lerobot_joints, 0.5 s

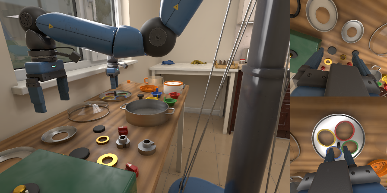R joints 7 27 61 0 -88 -7, 591 -274 75, 0 0 -100, 0 -100 0, 32. L joints 7 25 80 0 -105 -7, 582 274 165, 0 0 -100, 0 -100 0, 94. Torso joints 837. Base. Camera 227 681 322, 16 -94 -30, -99 -16 -3
{"right_j1.pos": 6.5, "right_j2.pos": 27.2, "right_j3.pos": 61.1, "right_j4.pos": 0.0, "right_j5.pos": -88.4, "right_j6.pos": -6.5, "right_grip.pos": 34, "left_j1.pos": 6.7, "left_j2.pos": 25.4, "left_j3.pos": 80.0, "left_j4.pos": 0.0, "left_j5.pos": -105.4, "left_j6.pos": -6.7, "left_grip.pos": 100, "t1.pos": 837.2, "forward.pos": 0.0, "left.pos": 0.0, "turn_left.pos": 0.0}

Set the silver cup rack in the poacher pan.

{"right_j1.pos": 6.5, "right_j2.pos": 29.4, "right_j3.pos": 49.6, "right_j4.pos": 0.0, "right_j5.pos": -79.2, "right_j6.pos": -6.5, "right_grip.pos": 34, "left_j1.pos": 6.7, "left_j2.pos": 25.4, "left_j3.pos": 80.0, "left_j4.pos": 0.0, "left_j5.pos": -105.4, "left_j6.pos": -6.7, "left_grip.pos": 100, "t1.pos": 837.3, "forward.pos": -0.2, "left.pos": 0.0, "turn_left.pos": 0.0}
